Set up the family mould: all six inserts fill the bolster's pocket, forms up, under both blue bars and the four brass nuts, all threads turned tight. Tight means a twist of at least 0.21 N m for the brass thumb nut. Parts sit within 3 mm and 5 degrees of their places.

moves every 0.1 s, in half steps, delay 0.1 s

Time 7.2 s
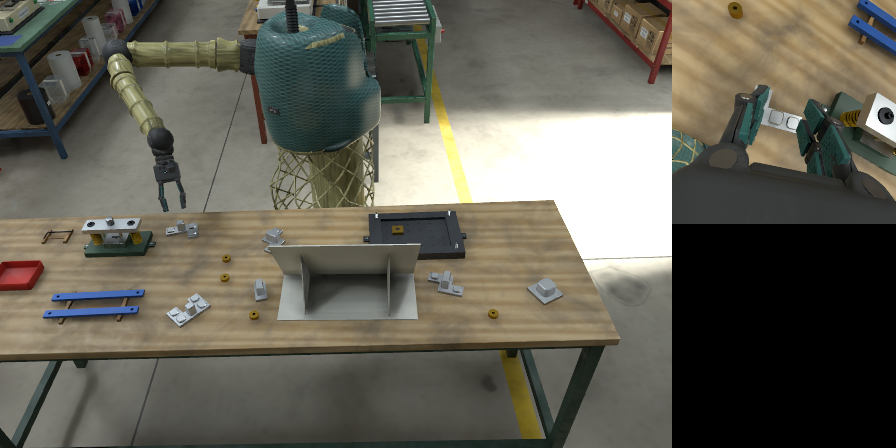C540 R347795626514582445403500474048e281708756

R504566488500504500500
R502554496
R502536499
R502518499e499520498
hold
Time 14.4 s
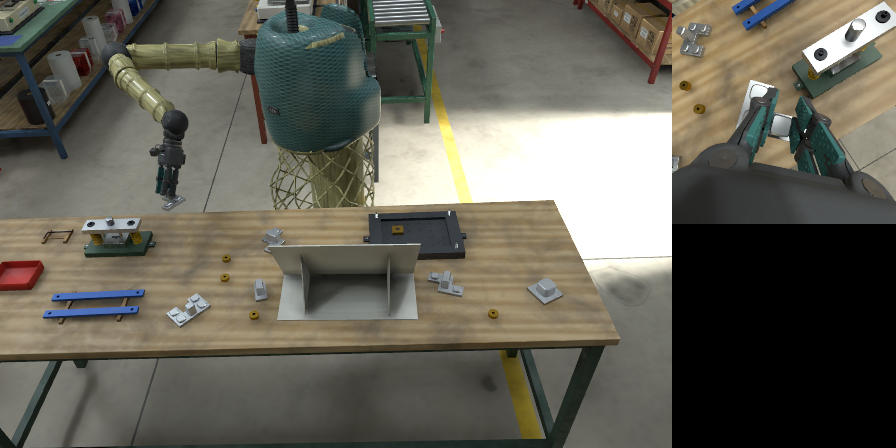C540 R344776627478582448431525568026e282708750

B500500517
B500500525
R503498498 B500500532
B500500538
B500500545
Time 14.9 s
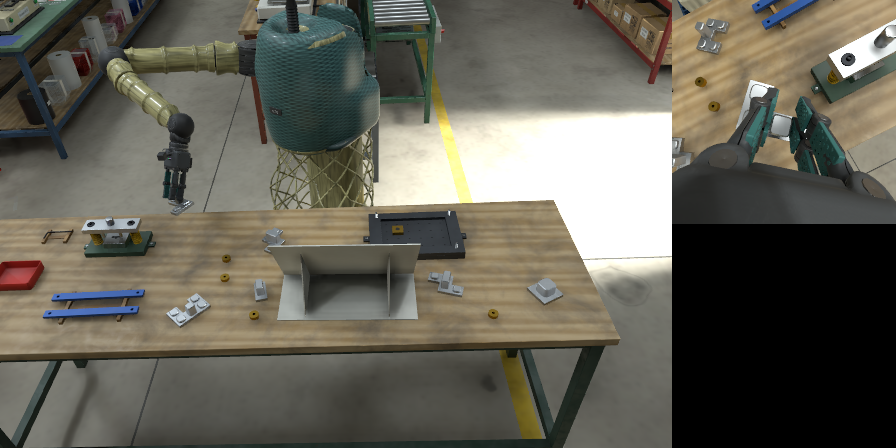C540 R356776617483582446425525562026e284708731

B500500551
R504498500 B500500556
B500500562
B500500567
B500500571
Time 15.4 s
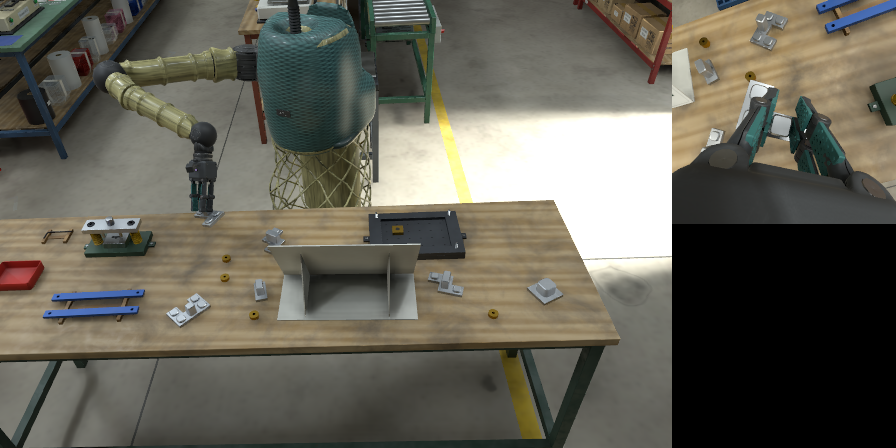C540 R388776598495583444414525545026e295708693

B500500575
B500500578
R503498501 B500500581
B500500583
B500500584
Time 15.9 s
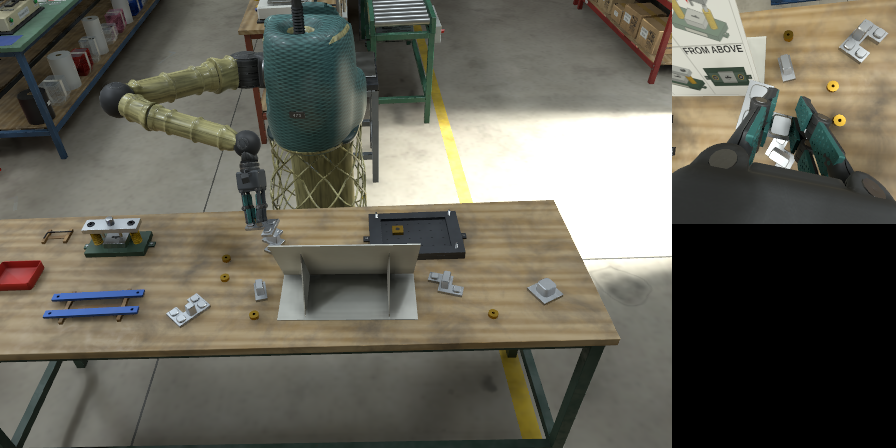C540 R433777585509583444406525521026e315707657

B500500585
B500500585
B500500584
R501496502499498498500 B500500583
B500500581
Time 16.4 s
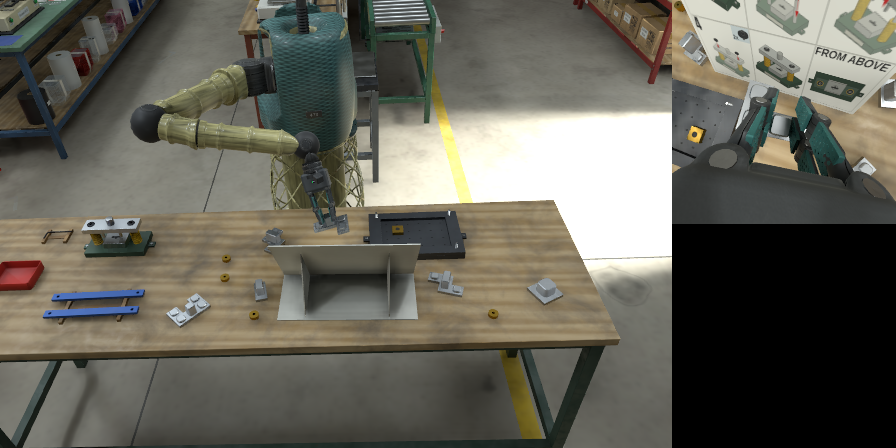C540 R489777585526583450404525491026e355707616

B500500579
R501498502500500500500 B500500576
B500500572
R498498501 B500500568
B500500563
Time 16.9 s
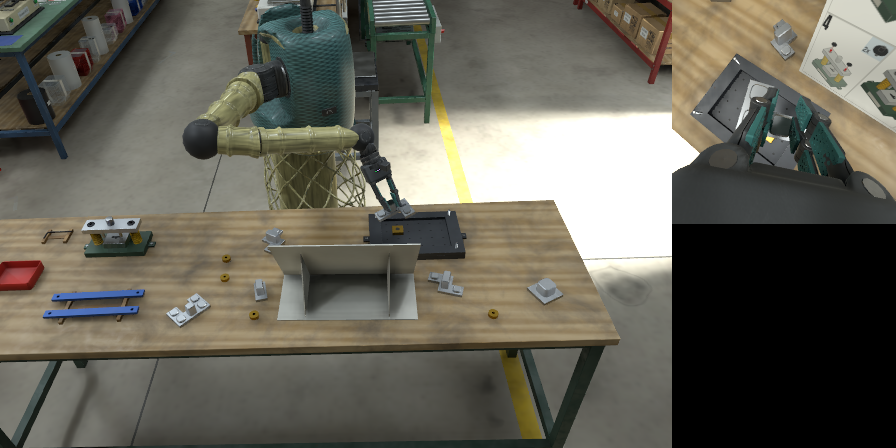C540 R539777600540582460411525463026e401708592

B500500558
B500500552
B500500547
R498498501 B500500540
B500500533
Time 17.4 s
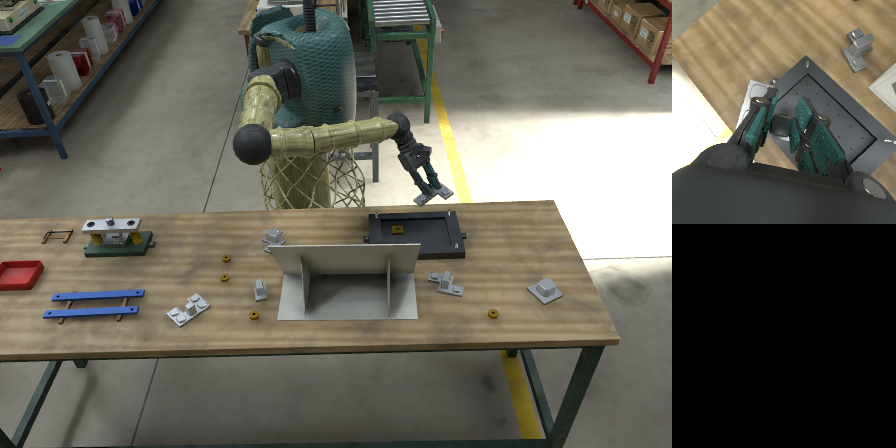C540 R570777620547582469421525445026e437708583

B500500526
R497496499 B500500519
B500500512
R497498499
hold
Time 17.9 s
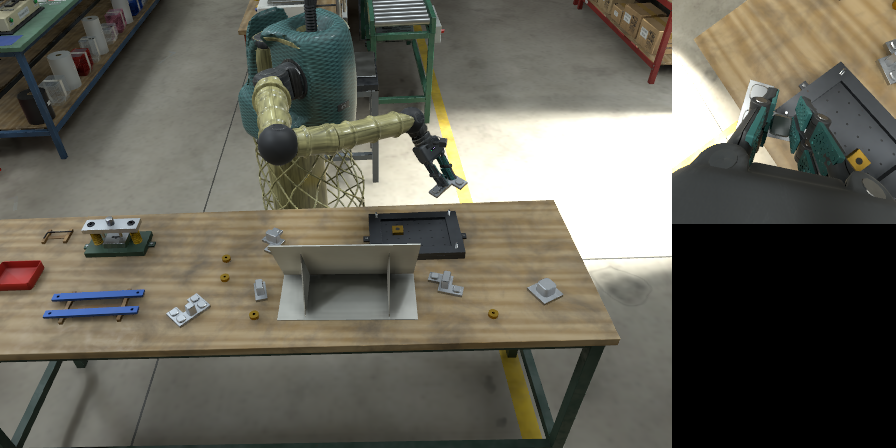C540 R582776630550582474426525438026e453708581

hold
hold
R501498502500502500500
hold
hold
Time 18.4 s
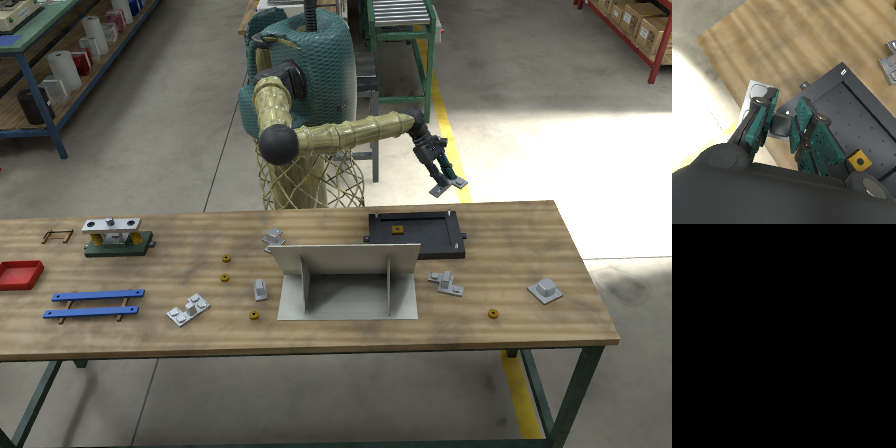C540 R582777630550582473426525438026e453708581

hold
R489498486500512504500
R476500470500526512500
R467506460498542518500
R462516456494558523500
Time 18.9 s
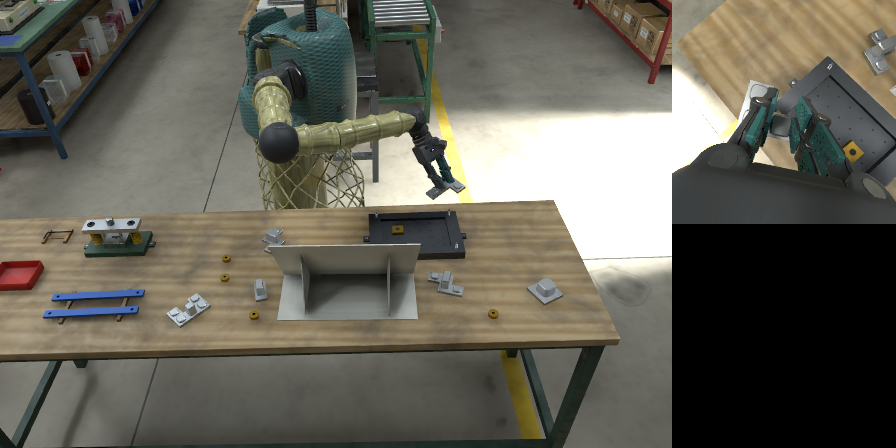C540 R578777625538586465414519453026e455705582

R467532460487566525500
R475542469484564523500
R484546482484550515500e580516520
R491540494487534509500
R494524499492518505500
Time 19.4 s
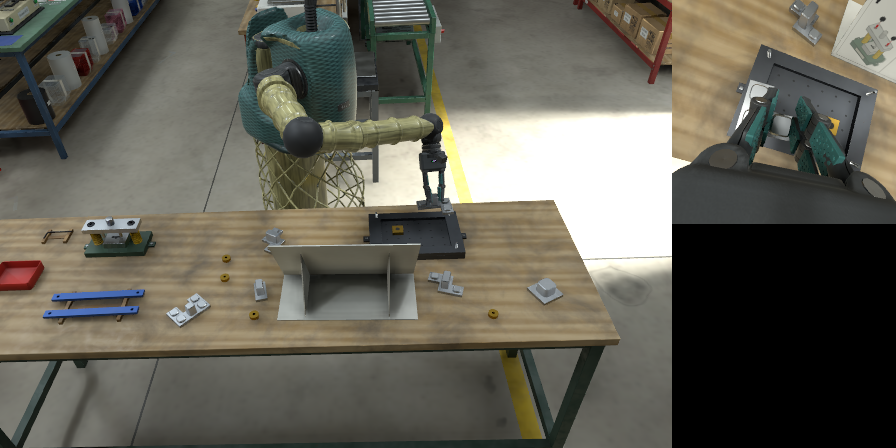C540 R572787617504584446400501496026e470705585

hold
hold
hold
R491516501
R485532503
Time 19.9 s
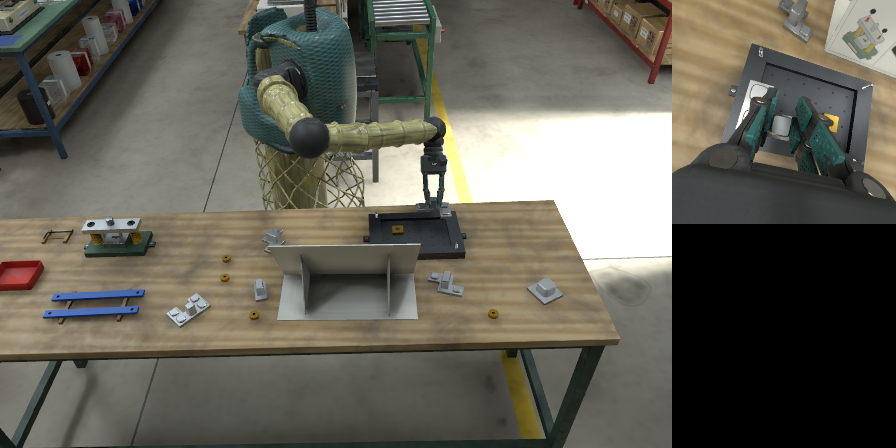C540 R571789617500583444400500501026e475706587

R488538503
R495538503
R499532503
R501524502
R501512502
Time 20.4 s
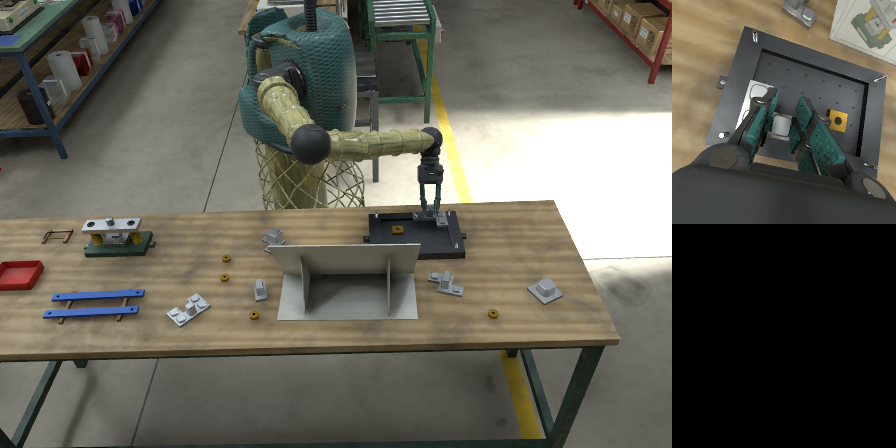C540 R569799618499583444400500501026e475711586

hold
hold
R498498501
hold
R500500500
R501504502499500498500
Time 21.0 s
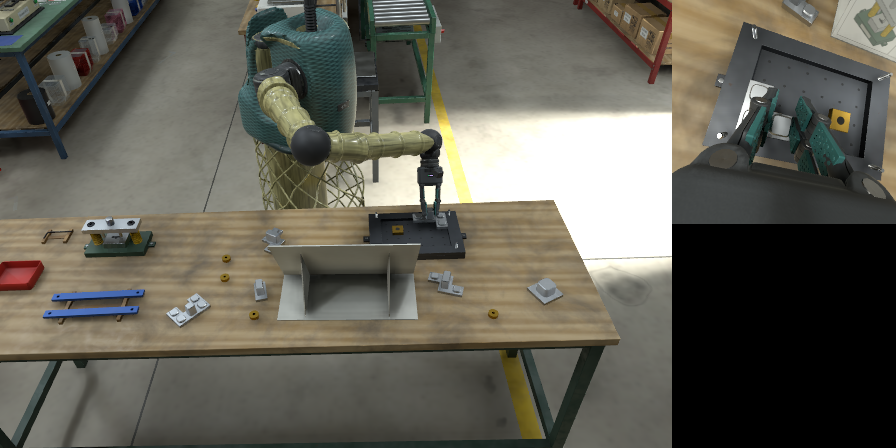C540 R569800618500583444400500500026e475712586

R499506503
R499508503
R500508500
R500510500
R501510502
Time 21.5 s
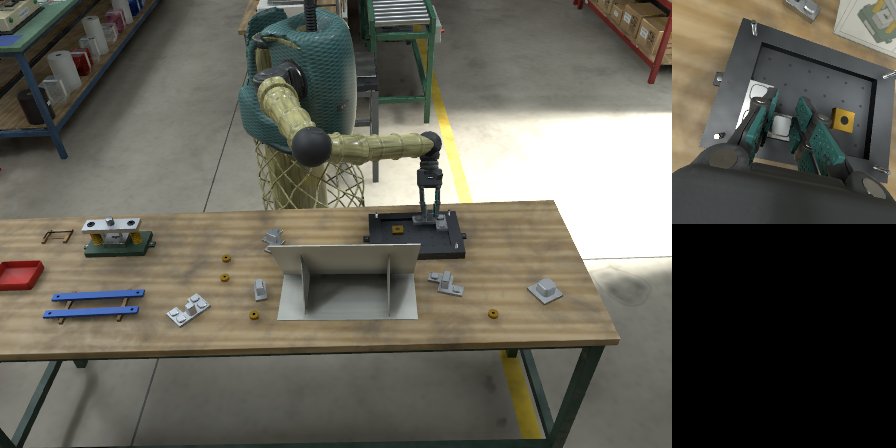C540 R569803618500582443400500501026e476713586

R503508505
R504506507
R503506505
R501504502
hold
